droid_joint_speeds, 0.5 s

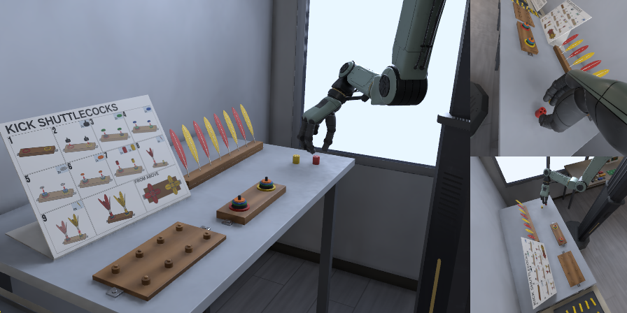R joints 24 7 86 37 -100 -98, 473 -46 898, -1 0 -100, 20 98 0, 32, tips 19 31 149, 30 81 149, 8 83 149, -13 48 79. Torso joints 832. Base. Camera -632 946 1344, 81 -49 -31, -52 -85 1

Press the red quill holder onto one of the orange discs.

[0.00, 0.00, -0.10, -0.01, 0.10, -0.07, 0.71, 0.000, 0.000, 0.000, 0.000, 0.000, 0.000, 0.000, 0.000, 0.000, 0.000, 0.000, 0.000, 0.000, 0.000, 0.000, 0.000]
